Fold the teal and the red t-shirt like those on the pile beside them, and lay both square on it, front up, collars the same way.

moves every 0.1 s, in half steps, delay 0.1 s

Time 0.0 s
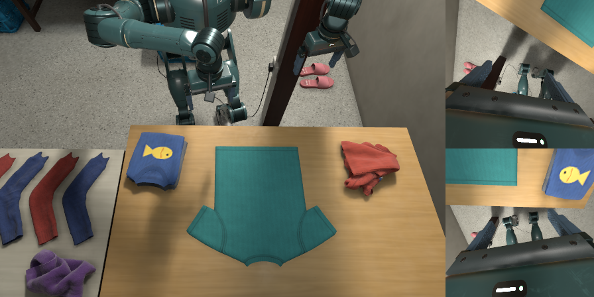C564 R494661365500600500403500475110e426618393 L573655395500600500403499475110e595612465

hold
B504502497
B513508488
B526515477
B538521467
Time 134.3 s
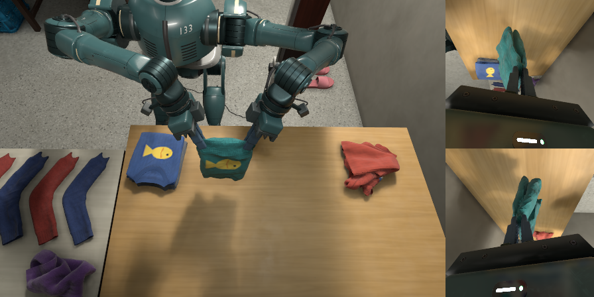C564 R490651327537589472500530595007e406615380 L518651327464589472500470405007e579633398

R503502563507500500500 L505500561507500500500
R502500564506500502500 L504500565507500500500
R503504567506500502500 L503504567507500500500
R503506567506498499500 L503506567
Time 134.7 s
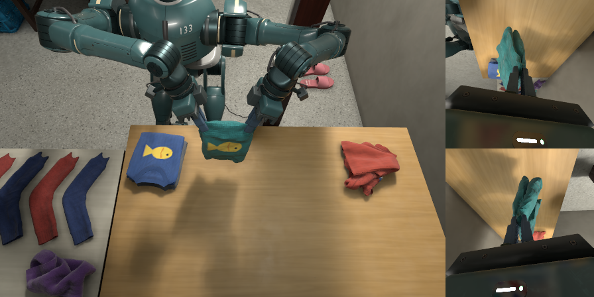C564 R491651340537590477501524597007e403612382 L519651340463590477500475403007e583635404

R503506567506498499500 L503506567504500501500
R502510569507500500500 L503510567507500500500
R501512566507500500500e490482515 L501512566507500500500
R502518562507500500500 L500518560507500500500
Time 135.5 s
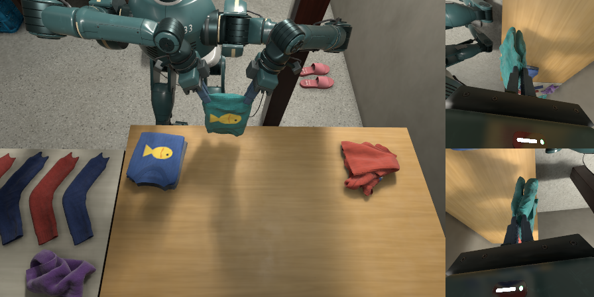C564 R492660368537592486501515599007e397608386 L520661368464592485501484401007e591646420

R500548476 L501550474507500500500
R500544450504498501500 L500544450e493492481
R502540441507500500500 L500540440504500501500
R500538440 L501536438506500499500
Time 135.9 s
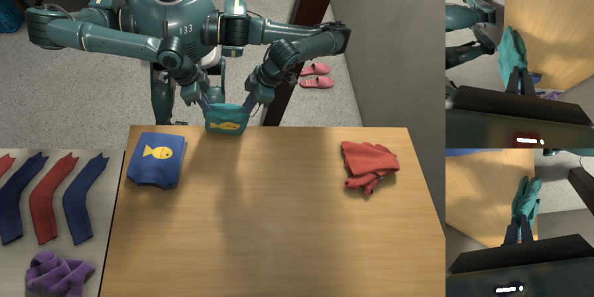C564 R492670364537592489500512599007e398612382 L520670364463592489500488401007e591646418

R499534441504500501500 L502536441506500499500
R500532442504500501500 L501534445504500501500
R500532442504500501500 L501534445504500501500
R500534447503500499500 L500534447
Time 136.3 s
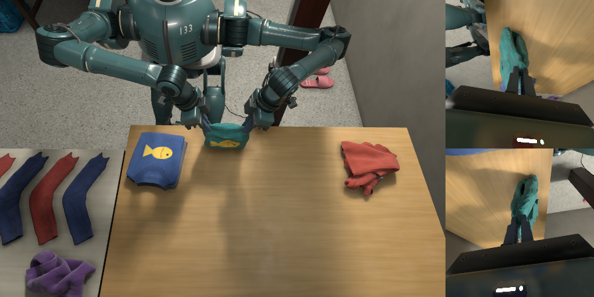C564 R492677351537593493500507600007e400621377 L520677351463593492500492400007e588645410

R500534450504500498500 L500534450503500499500
R500536454506500499500 L501534452504500501500
R500538454504500501500 L501536455504500501500e481492468
R500538457504500501500 L501538460504500501500e481496468
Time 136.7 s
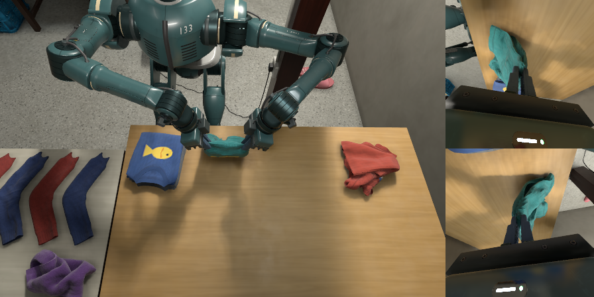C564 R492686339537593497500503600007e404632372 L520686338463593496500496400007e583644400

R500536461 L500536461503500499500
R500536464503500499500 L500538461503500499500
R500536464503500499500 L500536464503498499500
R501534467 L501536467503500499500
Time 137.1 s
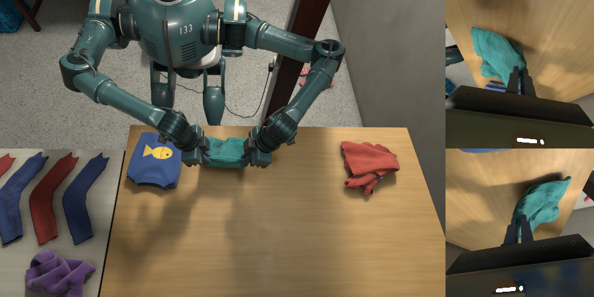C564 R491694330537593500500501600007e409639371 L520694330463593499500498400007e579645394

R500534468 L501534469
R500532471 L499532473
R500532471 L501532474
R501530474 L501530474
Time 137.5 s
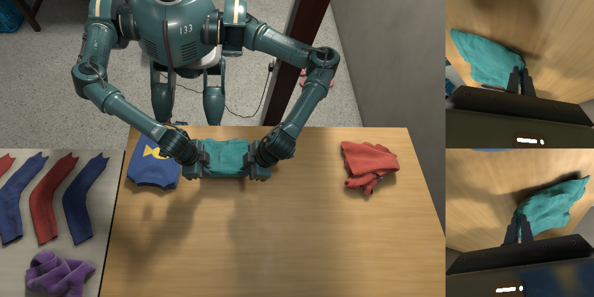C564 R492700324537593500500500600007e412644370 L520700324463593500500500400007e577646390

R500528478 L500528478
R499516487 L499516487
hold
hold
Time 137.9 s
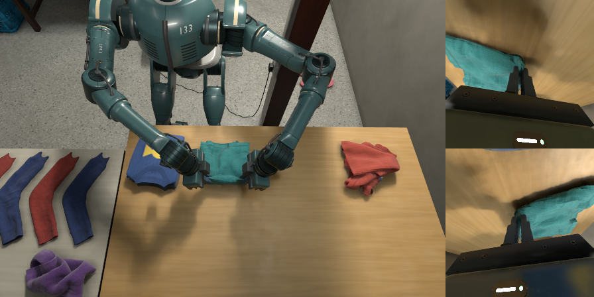C564 R491706320537593500500500600007e416649370 L520706320463593500500500400007e574649387

hold
hold
R500500500
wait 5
R500484500 L500484500
R500468500497500501500 L502468501497500501500
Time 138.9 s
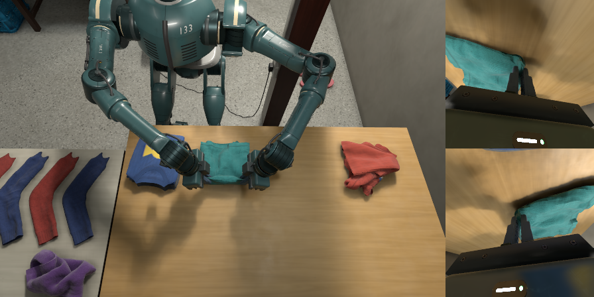C564 R491705320537593500500500600007e416649370 L520706320463593500500499400007e574648387

R500456500494500501500 L502458501494498501500
R502454501494500501500 L502454501496500499500
R500450500493500500500 L499448497494500498500e502474508
R499446497490500500500 L499446497491500499500
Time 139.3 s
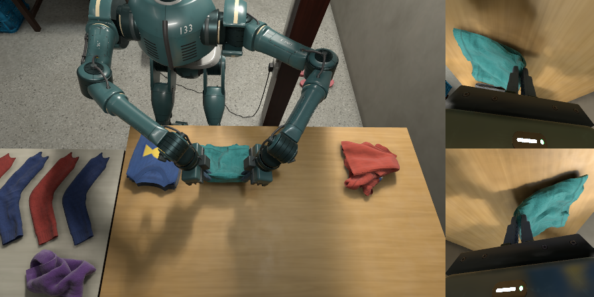C564 R492696320537593496500504600007e415644370 L520696320463593496500496400007e575646388

R501440496488500499500 L499442497488500499500
R501438496487500501500e495456511 L501438496487500501500
R499438494486500500500e495454511 L500436493487500501500
R500438493486500500500 L500436493486500500500
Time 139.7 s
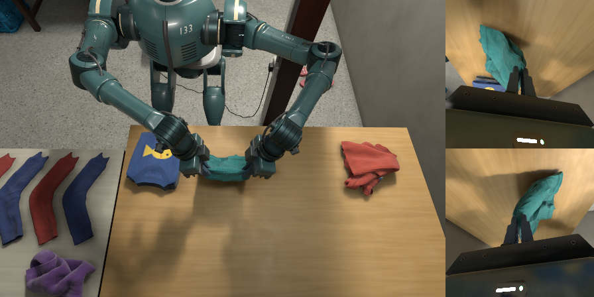C564 R492683319536592488500513599007e413635372 L520683319463592488500487401007e576641391

R500438490484500499500 L500438490483500500500
R500438490483500500500 L498438489483500500500
R498440489481500499500 L496440488481500499500
R495444487481500499500 L495442487481500499500
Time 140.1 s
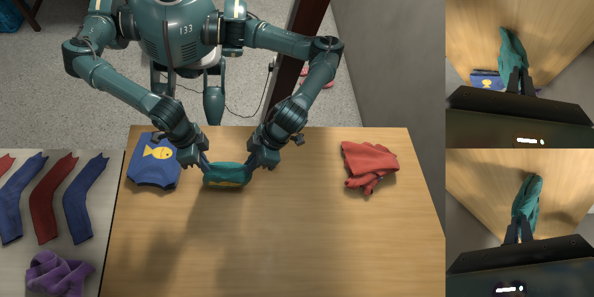C564 R492670317536590476500525597007e412627375 L520670317463590477500475403007e577638393

R491448484483500500500 L493448486481500499500
R493452486483500500500 L491452484483500500500
R492456487484500499500 L493458486484500502500
R493464488486500500500 L493464488487500501500
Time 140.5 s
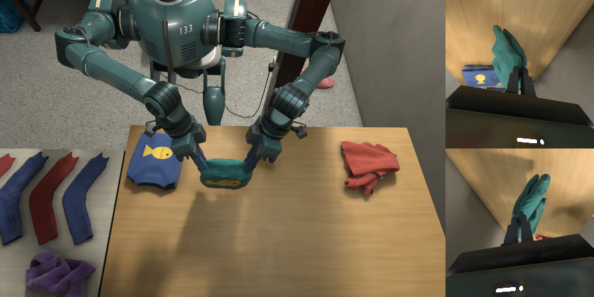C564 R490659314537586465500538593007e410621377 L518659314463586465500462407007e577635394

R496478492 L494478494491500499500
hold
L501500498
hold
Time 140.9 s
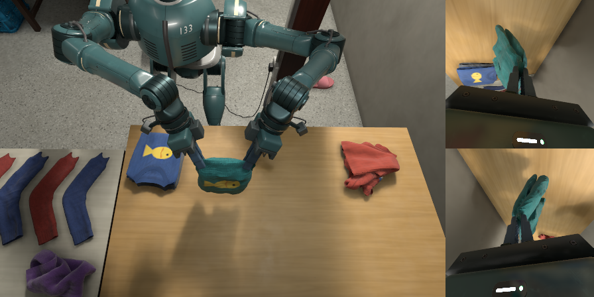C564 R489655313536584461500542591007e409619378 L517655313464584461500458409007e576634394

hold
hold
hold
hold
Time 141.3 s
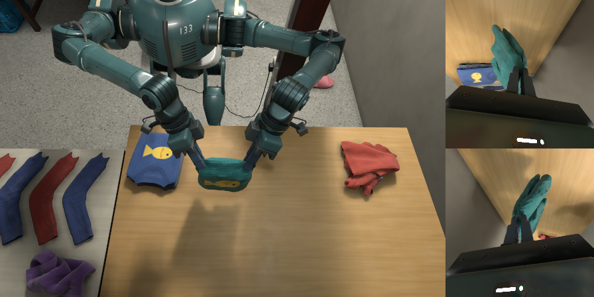C564 R489655313536584461500542591007e409619378 L517655313464584461500458409007e576634394

hold
hold
hold
hold
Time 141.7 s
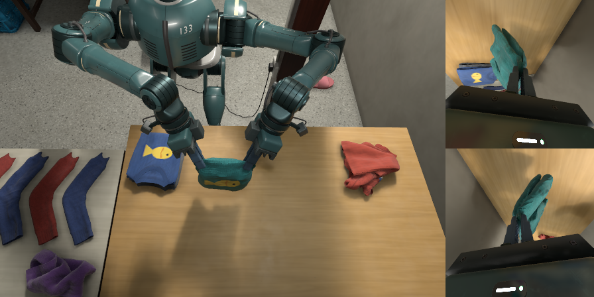C564 R489655313536584461500542591007e409619378 L517655313464584461500458409007e576634394

hold
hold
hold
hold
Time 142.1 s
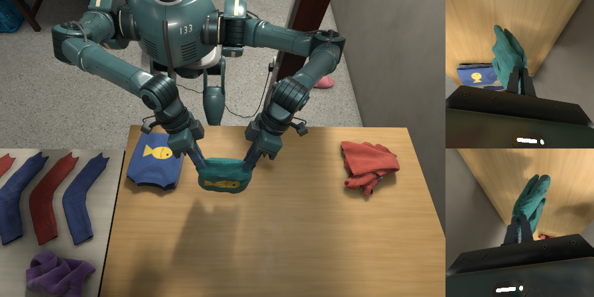C564 R489655313536584461500542591007e409619378 L517655313464584461500458409007e576634394

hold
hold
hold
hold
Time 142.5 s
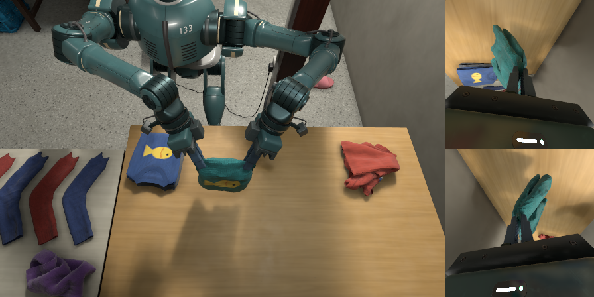C564 R489655313536584461500542591007e409619378 L517655313464584461500458409007e576634394

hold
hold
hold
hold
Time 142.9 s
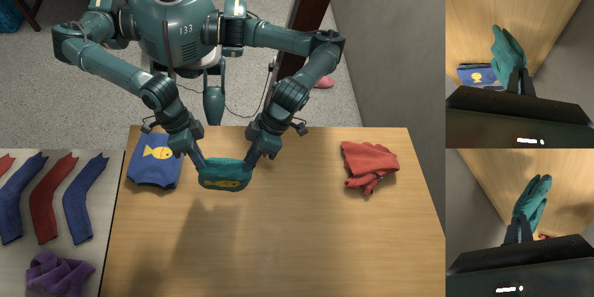C564 R489655313536584461500542591007e409619378 L518655313464584461500458409007e576634394

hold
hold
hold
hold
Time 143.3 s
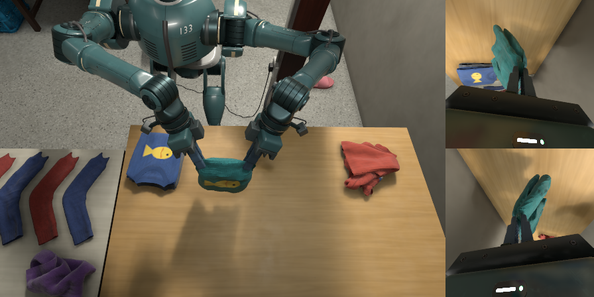C564 R489655313536584461500542591007e409619378 L517655313464584461500458409007e576634394

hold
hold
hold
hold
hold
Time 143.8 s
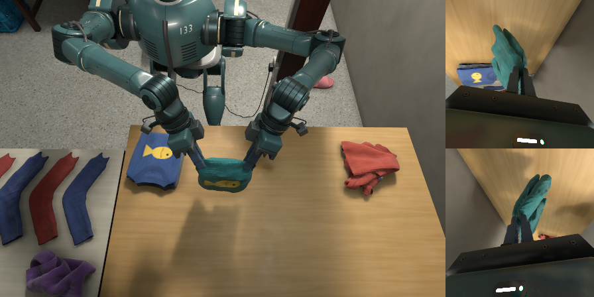C564 R489655313536584461500542591007e409619378 L517655313464584461500458409007e576634394

R490498493 L490498493
R478498485497502501500 L478498485497502501500e486488488
R472498481496502499500 L472498481
R471496483496502499500 L473496479496502499500
R469496481496502499500 L471496478494502501500
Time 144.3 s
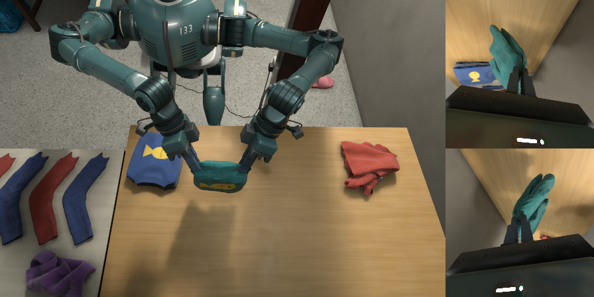C564 R486655310536584459501543590007e407619378 L514655310463584460499457410007e574632391

R467498480494502501500 L469498479494502501500
R466500479494502501500 L467498478496502499500
R466498479496504499500 L467498478496502499500
R463498480496504499500 L464498478494504501500
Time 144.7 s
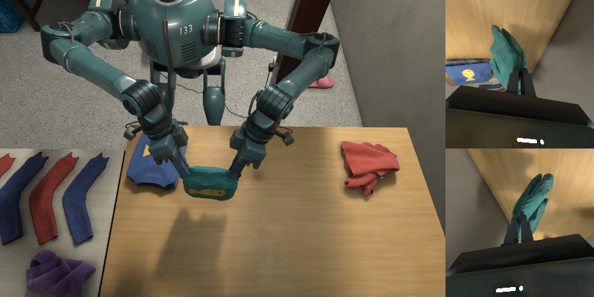C564 R479654306535582456502547588007e402619378 L507654306462582458498454411007e570631387

R461498479496502499500 L462498477
R460500478494502501500 L461500476494502501500
R457500478494504501500 L459500475494502501500
R457500478 L459500475494504501500
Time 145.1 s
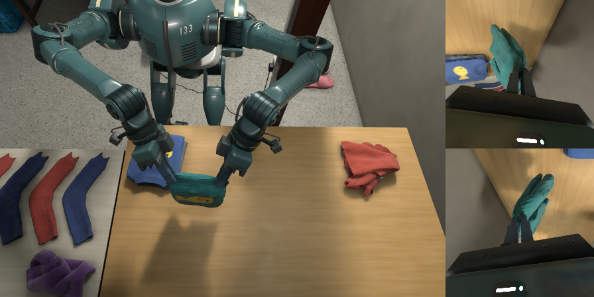C564 R470654302535581452504550587007e397620378 L499654301461581456496451413007e564631382

R455500477496502499500 L456500475496504499500
R452502477494502501500 L454502476496502499500
R451502476494504501500e472498505 L452502475494502501500
R450502478496504499500 L452502475494502501500
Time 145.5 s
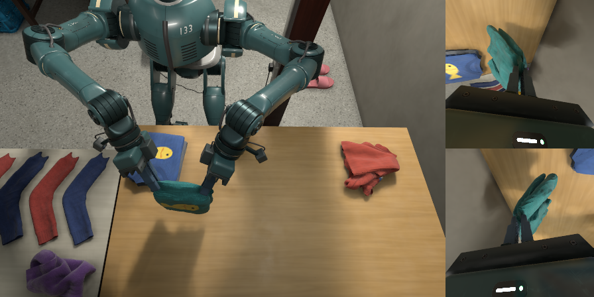C564 R461654297533579449506552585007e390621378 L489654295460579454494448415007e557630377

R450502478496502499500 L451504476496502499500
R449506480494502501500 L450506478496502499500
R449506480494504501500 L451506476494502501500
R450508481 L451506479494504501500
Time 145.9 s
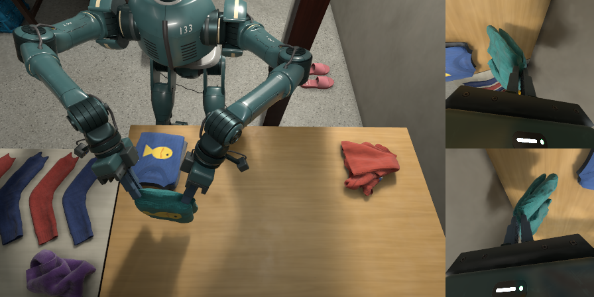C564 R450655292532577446507555583007e384622379 L479655290459578453493446416007e548630372

R451510484497502501500 L450508481494504501500
R448516484496504499500 L449514482e460498488
R446524487 L448522484497502501500
R449532490497502501500 L448528484497502501500
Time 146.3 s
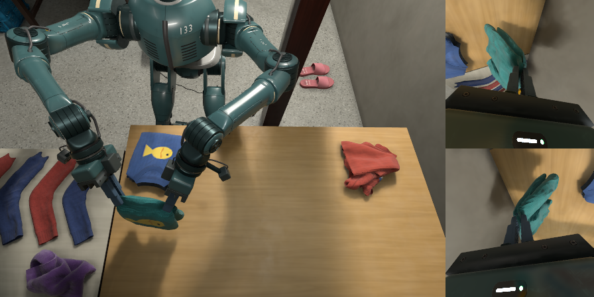C564 R438658288531576442510558581007e376625380 L466658285457576451491443418007e537631368

R458538491499504502500 L456536487497502501500
R471544500 L469544496500502500500
R486546510503502499500 L484546506
R494544523506500499500 L492544519503502499500
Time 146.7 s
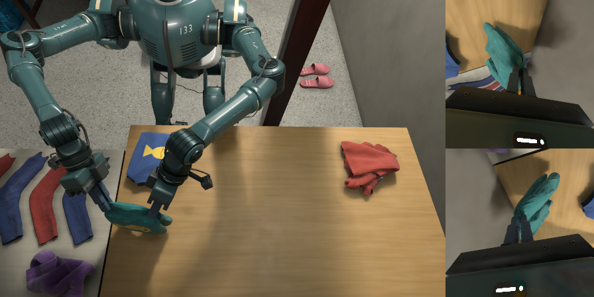C564 R430665287529576442511558581007e371628381 L458665283456576451490442419007e532633366

R496536534507500500500e481498511 L499538531506502499500
R500522543508500498500e480490515 L501528542508500498500
R502512550508500498500 L500516550510500500500
R501508556510500500500 L501506556510500500500
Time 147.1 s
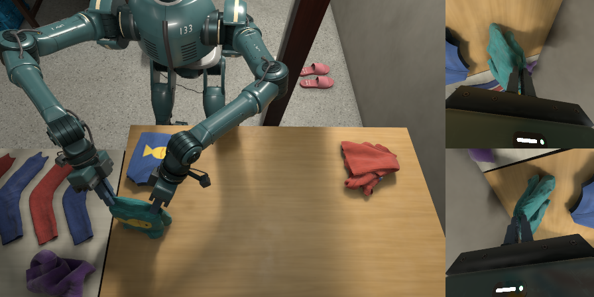C564 R429673294530578445511554583007e367628383 L457673290457578455489445417007e536635366

R501504559510500500500 L502504557511500498500
R502502557511500498500 L504502555511500498500
R501500552511500498500 L502502554510500500500
R502496550510500500500 L501498552508500498500
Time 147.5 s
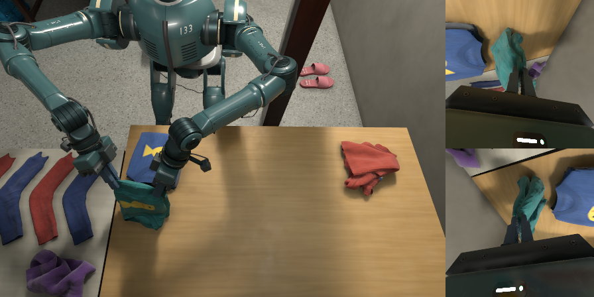C564 R430674306530582451512548587007e362626387 L458674302458582461489452413007e541633368

R504492548508500498500 L502494550508500498500
R503492546508500498500 L502492547510502500500
R501494544510500500500 L501492544510502500500e512484511
R502494543508500498500 L502494543508500498500
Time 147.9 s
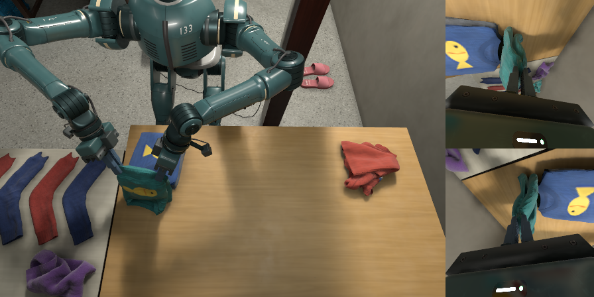C564 R430673317531585457512541590007e357624392 L458673314458584467488459410007e546630371

R502496543507500500500 L502496543507500497500
R502500540506500499500 L504500541506500499500
R504504537506500499500e490490515 L503502538504500501500
R504506534 L503504536504500501500
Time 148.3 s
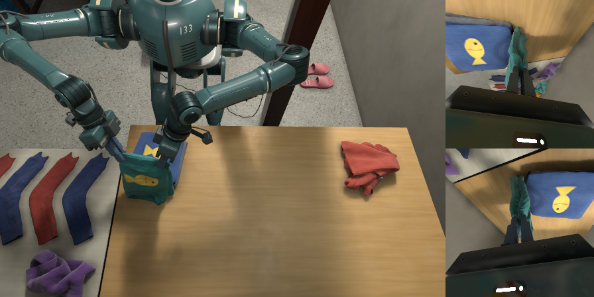C564 R431673326532586461513537592007e355622395 L459673323459586471488463408007e549628374

R504508534503500499500 L502508533
R503508531503500499500 L503510531504500498500
R501510527504500501500 L503510528
R500506517 L503506517503500499500
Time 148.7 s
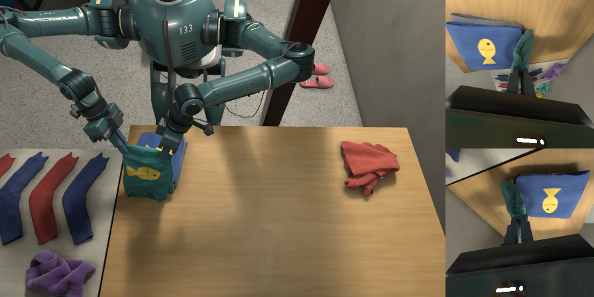C564 R432674333532587463513535593007e353622397 L460674329459587472488465407007e551628375

L501502506
hold
hold
hold
hold
